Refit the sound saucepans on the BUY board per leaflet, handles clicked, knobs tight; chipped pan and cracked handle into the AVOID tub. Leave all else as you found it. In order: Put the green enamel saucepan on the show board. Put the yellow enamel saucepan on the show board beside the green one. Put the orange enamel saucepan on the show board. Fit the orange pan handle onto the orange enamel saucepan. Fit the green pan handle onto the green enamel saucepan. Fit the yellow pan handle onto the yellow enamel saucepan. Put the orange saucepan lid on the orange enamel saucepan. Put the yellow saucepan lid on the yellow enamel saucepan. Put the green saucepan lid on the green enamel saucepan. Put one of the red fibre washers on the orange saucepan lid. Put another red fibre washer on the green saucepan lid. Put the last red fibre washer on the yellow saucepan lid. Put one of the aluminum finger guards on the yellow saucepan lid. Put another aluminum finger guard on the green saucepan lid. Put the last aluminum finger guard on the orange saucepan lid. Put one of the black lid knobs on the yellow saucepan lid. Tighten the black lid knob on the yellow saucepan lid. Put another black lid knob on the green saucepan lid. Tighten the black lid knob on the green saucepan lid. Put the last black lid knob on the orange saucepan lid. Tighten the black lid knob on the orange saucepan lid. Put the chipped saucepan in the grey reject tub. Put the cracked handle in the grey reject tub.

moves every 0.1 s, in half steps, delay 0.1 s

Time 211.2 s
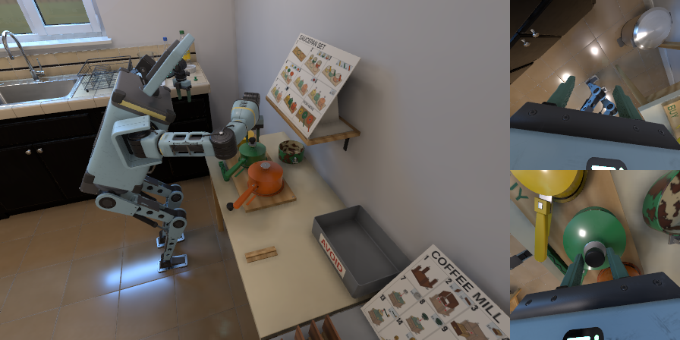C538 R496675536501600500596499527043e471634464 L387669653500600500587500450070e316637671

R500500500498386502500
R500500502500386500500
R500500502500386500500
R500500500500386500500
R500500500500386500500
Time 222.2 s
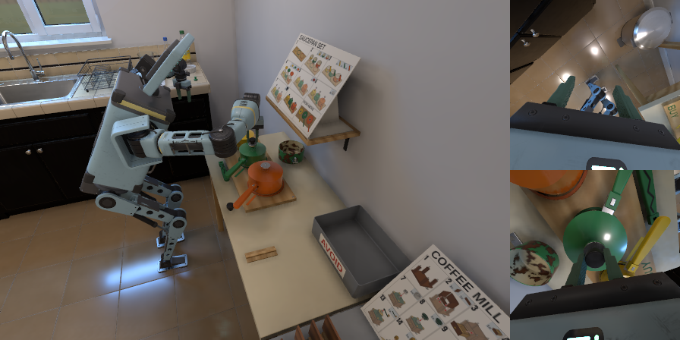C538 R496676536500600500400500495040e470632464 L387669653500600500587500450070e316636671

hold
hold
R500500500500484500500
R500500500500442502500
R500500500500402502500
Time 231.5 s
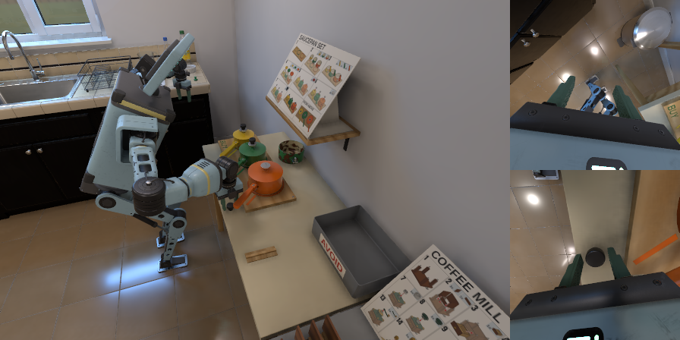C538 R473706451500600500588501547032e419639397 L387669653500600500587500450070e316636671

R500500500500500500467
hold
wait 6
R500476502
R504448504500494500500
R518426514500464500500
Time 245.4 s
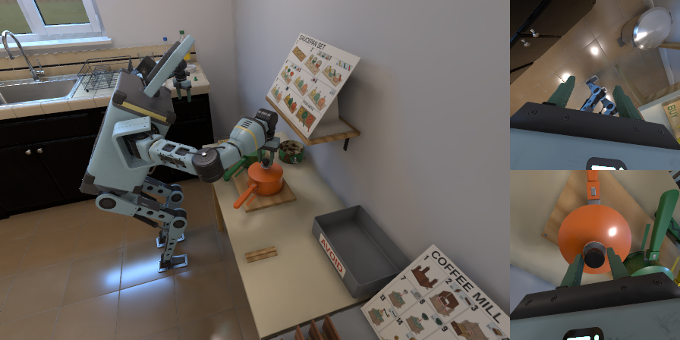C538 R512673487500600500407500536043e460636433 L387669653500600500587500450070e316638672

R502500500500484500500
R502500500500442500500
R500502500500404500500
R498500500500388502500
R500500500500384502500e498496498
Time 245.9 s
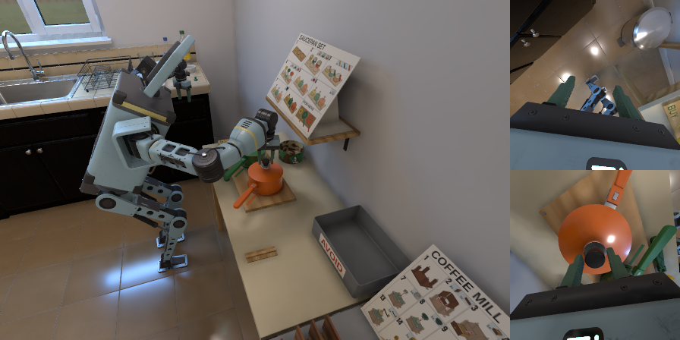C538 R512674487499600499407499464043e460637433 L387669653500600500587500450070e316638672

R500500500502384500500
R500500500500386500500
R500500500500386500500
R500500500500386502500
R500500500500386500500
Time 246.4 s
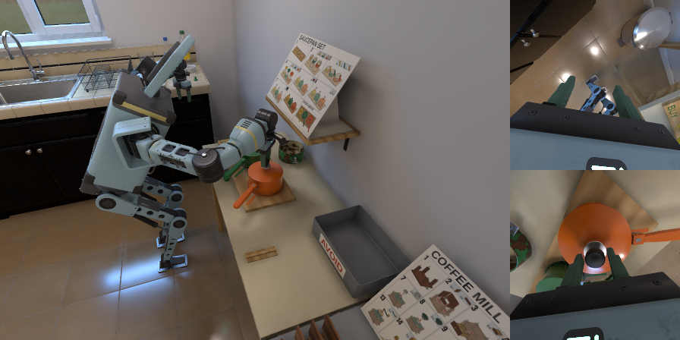C538 R512674487500600500489500401043e460637433 L387669653500600500587500450070e316638672

R500500500500386500500e498494498
R500500500500386500500
R502498500500386500500
R500502500500386502500
R500500500500386502500
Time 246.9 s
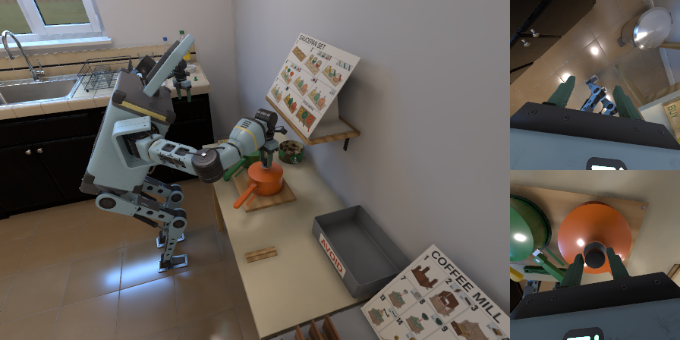C538 R512674487500600500577500436043e460636433 L387669653500600500587500450070e316637671

R500500500500384500500
R500500500500384500500e500496500
R500500500500386500500
R500500500500386502500
R500502500500386502500
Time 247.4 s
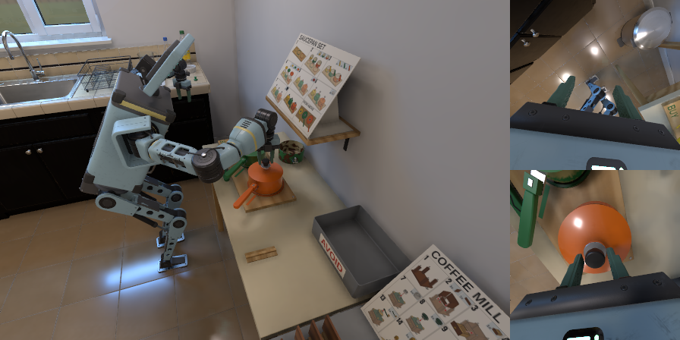C538 R512674487500600500592500539043e460637433 L387669653500600500587500450070e316637671

R500500502500386500500
R500498500500386500500
R500498500500386500500e502494502
R500500500500386502500
R500500500500386502500
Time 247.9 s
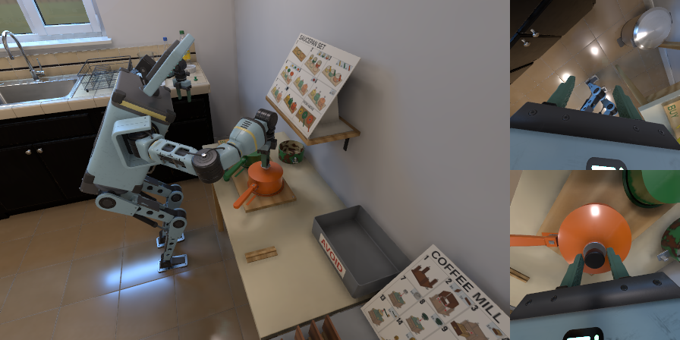C538 R512673487500600500508500600043e460636433 L387669653500600500587500450070e316637671

R500502500500386500500
R500500500500400500460
R498500500500442500460
R500500500500482500461
hold
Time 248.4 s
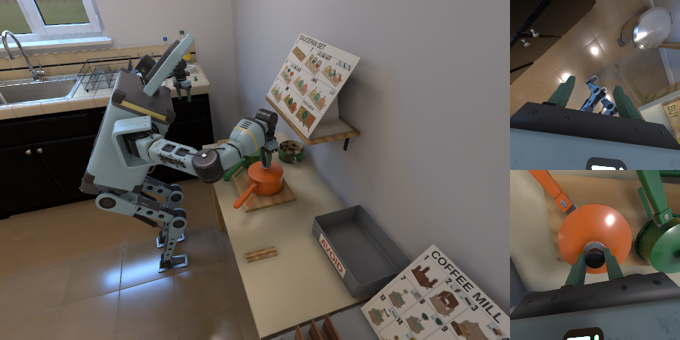C538 R512674487500600500442500582032e460637433 L387669653500600500587500450070e316637671

R500500500500516500500
R500500500500558500500e500496500
R500500500500598500500
R500500500500612500500
R500500500500614500500
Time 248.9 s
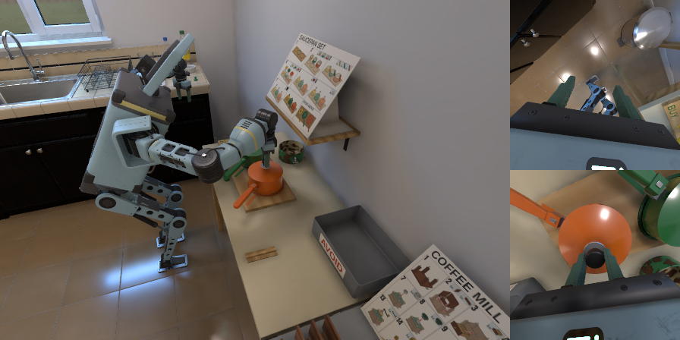C538 R512674487500600501501499600032e460637433 L387669653500600500587500450070e316637671

R500500500500614498500e498494496
R500500500500616498500
R500500500500616500500
R500500500500614500500
R500502500500614498500
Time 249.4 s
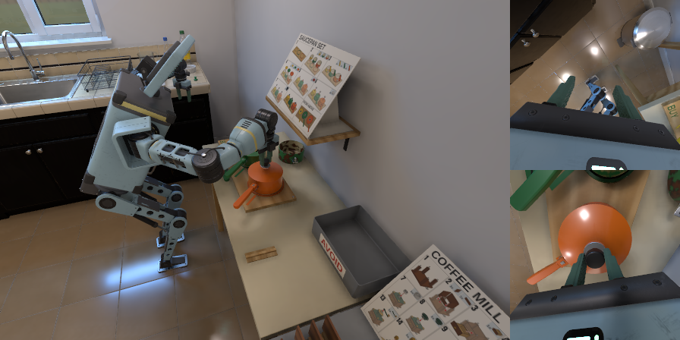C538 R512674487500600500589500545032e460637433 L387669653500600500587500450070e316638672

R500502500500614498500
R500502500500616498500e500494500
R500502500500614498500
R500502500500614498500
R500502500498616498500
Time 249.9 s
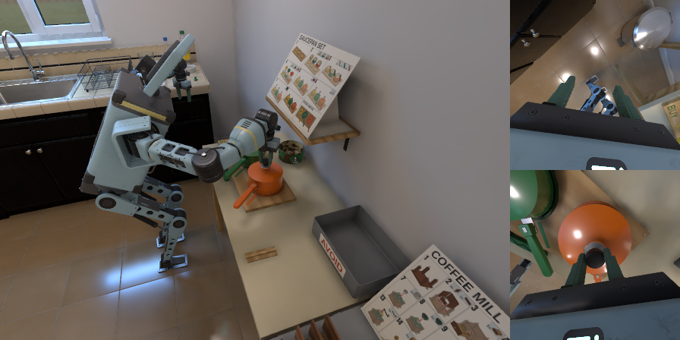C538 R512674487500600500581500441032e460636433 L387669653500600500587500450070e316637671

R500502500498614498500
R500502500498614498500e500496500
R500502500498614498500
R500502500498614500500
R500502500498614500500
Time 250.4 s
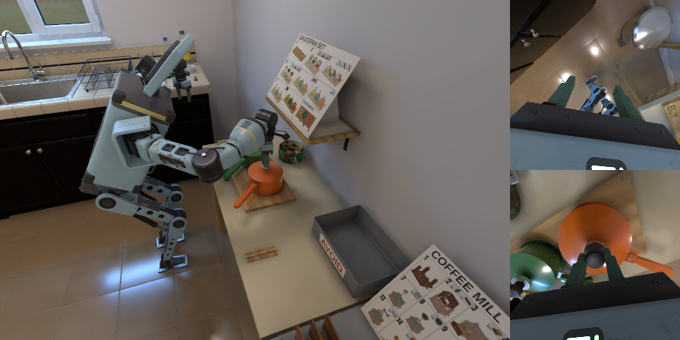C538 R512674487500600501485500401032e460636433 L387669653500600500587500450070e316637671

R500502500498616500500
R500502500498616500500e498496498
R500502500498614500500
R500502500498614500500
R500502500498614500500
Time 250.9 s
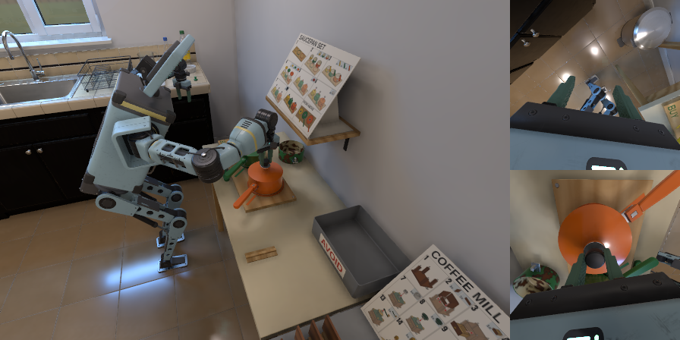C538 R512674487500600500405500467032e460636433 L387669653500600500587500450070e316637671

R500502500500616500500
R500502500500602500500
R500502500500556500500e500494500
R500502500500516500500
hold
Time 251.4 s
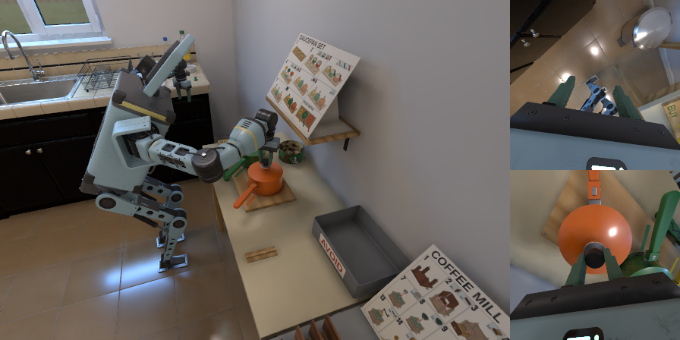C538 R512674487500600500406500535032e460636433 L387669653500600500587500450070e316637671

hold
R500502500500500500511
hold
hold
R500500500
R500500500500486500500
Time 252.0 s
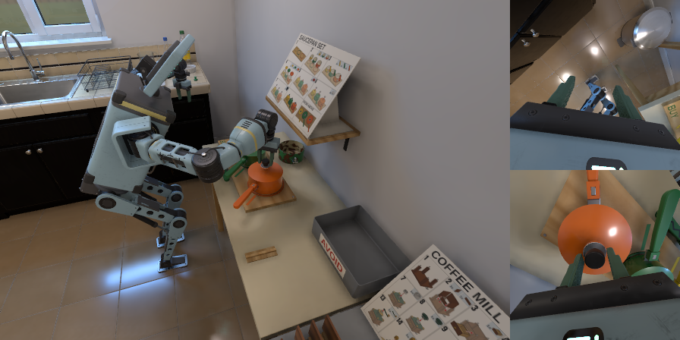C538 R512674487500600500406500535043e460636433 L387669653500600500587500450070e316637671

R500500500500442500500
R500498500500402500500
R500498500500386500500
R500500500500384500500
R500500500500386500500
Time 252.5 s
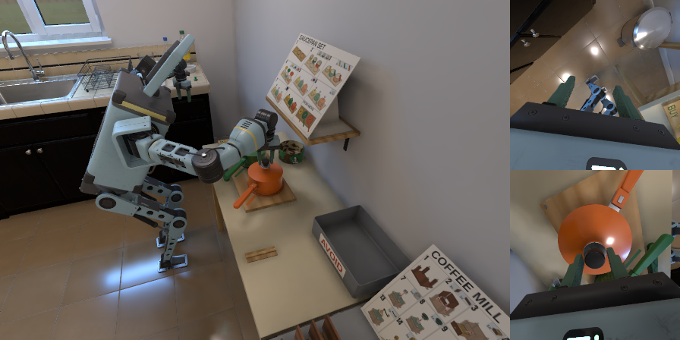C538 R512674487500600500407500463043e460637433 L387669653500600500587500450070e316637671

R500500500500386500500e502494502
R500500500500384500500
R500498500500384500500
R500498500500386502500
R502500500500386500500
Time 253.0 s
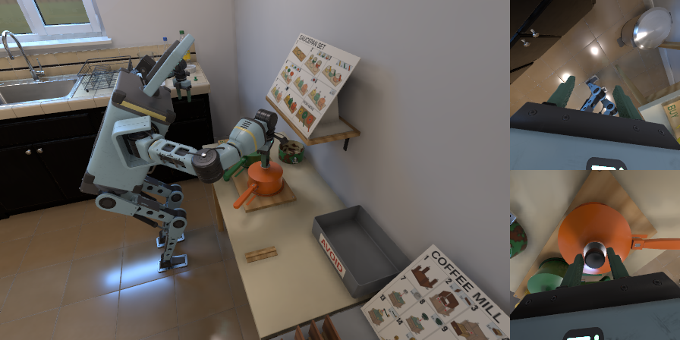C538 R512674487500600500491500400043e460637433 L387669653500600500587500450070e316637671

R500500500500384500500
R500500500500384500500e502494502
R500498502500386500500
R500498500500386500500
R500500500500384500500
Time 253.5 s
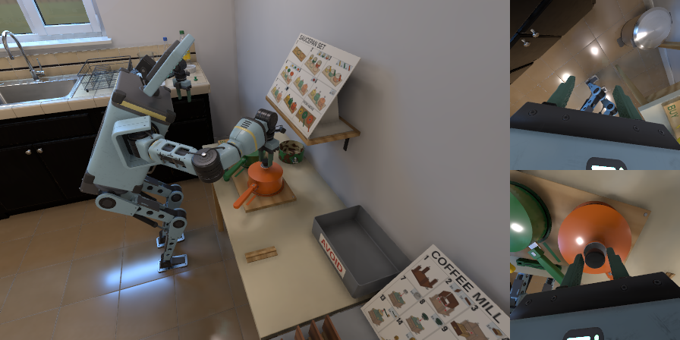C538 R512673487500600500584500446043e460636433 L387669653500600500587500450070e316637671

R500500500500400500483
R500500500500444500500
R500500500500482500500
hold
R500502500500516500500
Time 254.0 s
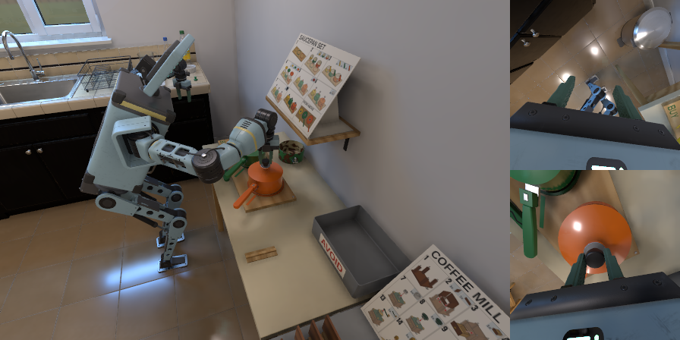C538 R512673487501600500600499502032e460637433 L387669653500600500587500450070e316637671

R500506500500560500492
R500510500500598500500e502498502
R500512500500614500500e500500500
R500514500500618500500e500504500
R500514500500618500500e500504498
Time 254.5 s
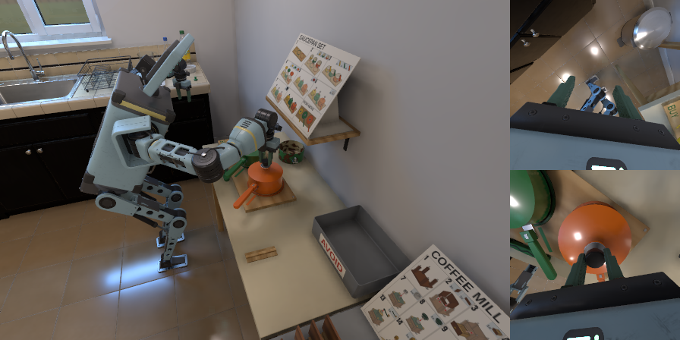C538 R512673487500600500567500426032e460636433 L387669653500600500587500450070e316636671

R500516500500616500500e498502496
R500516500500616500500
R500518500500612500500
R500518500500596500500
R500518500500582502500
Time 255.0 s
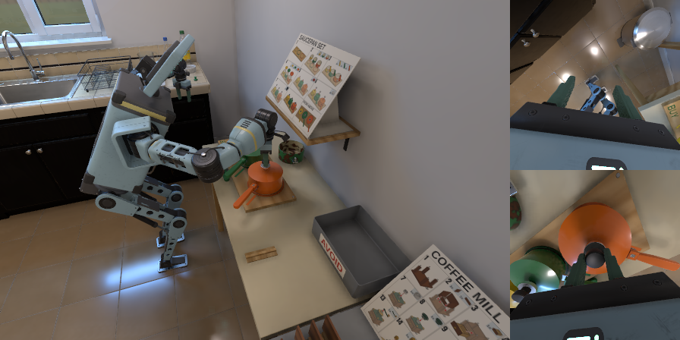C538 R512673487501600500479500402032e460636433 L387669653500600500587500450070e316637672

R500518500500576502500
R500518502500574500500
R500518502500576500500
R500518502500576500500e500500500
R500518502502576500500e496500494
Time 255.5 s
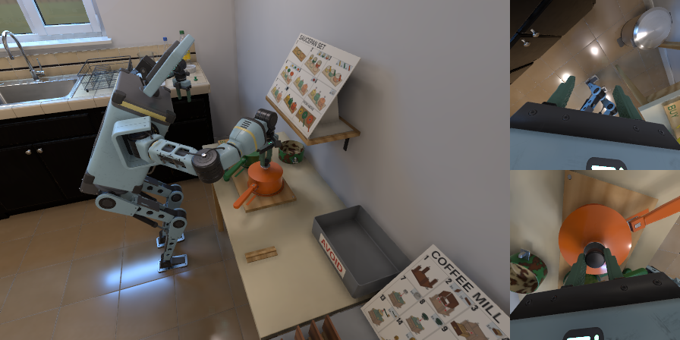C538 R512674487501600499420500440032e460636433 L387669653500600500587500450070e316637671

R500518502502570500500
R500518498500552502500
R500516498500536502500
R500516498500530502500
R500516498500528502500
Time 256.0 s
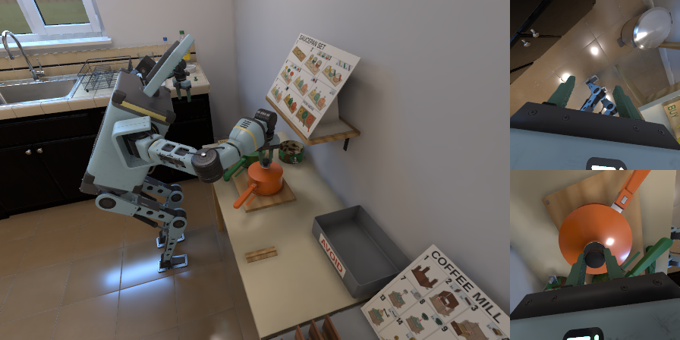C538 R512674488501600500401501486032e460636433 L387669653500600500587500450070e316637672

R500516498500526502500
R500516498498524502500
R500516498498516502500
hold
hold
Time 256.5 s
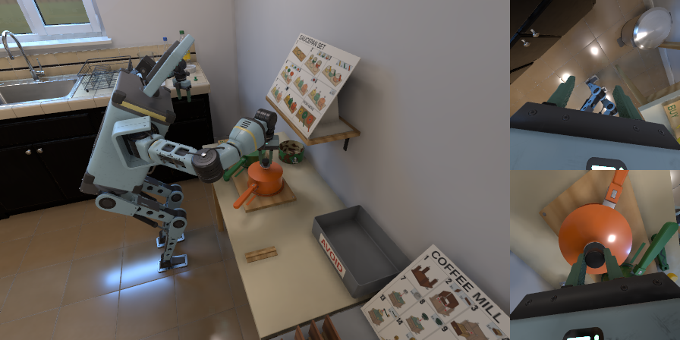C538 R512674488501600500400501500032e460637433 L387669653500600500587500450070e316637672

R500512498500504502490
R500510498500504502514
hold
R500508498
hold
R500494500
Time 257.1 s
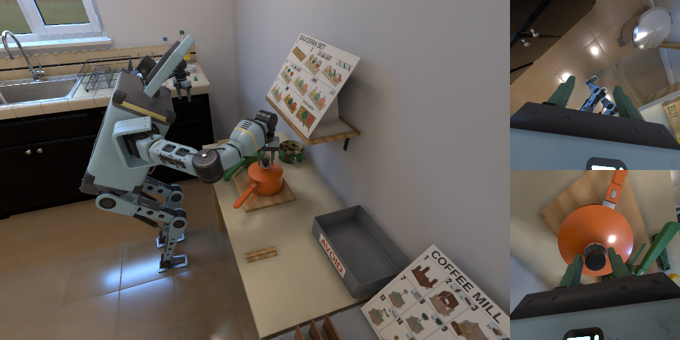C538 R512675487500600500400500501046e460637433 L387669653500600500587500450070e316637672

R500474500
R492456500
R454462499
R414482494500500502504
R396508491
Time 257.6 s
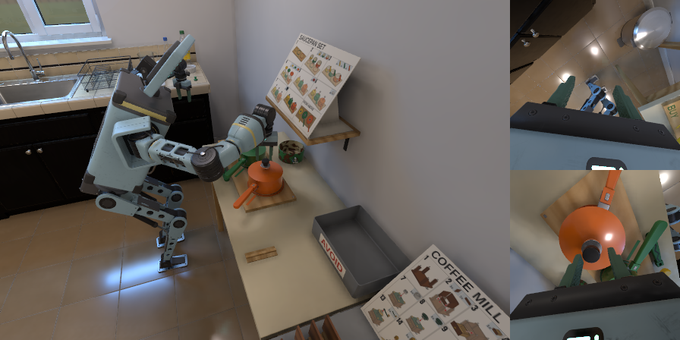C538 R505668487500600500400500501046e457635428 L387669653500600500587500450070e316637672

R396530493e460508445
R420538494
R448534497
R474522499
hold
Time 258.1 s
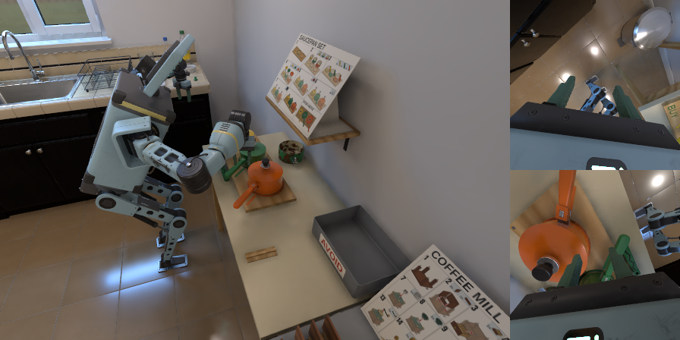C538 R484675486500600500400500501050e450637419 L387669653500600500587500450070e316637671

hold
hold
B501499500
B503495500
B505488500
B508482500
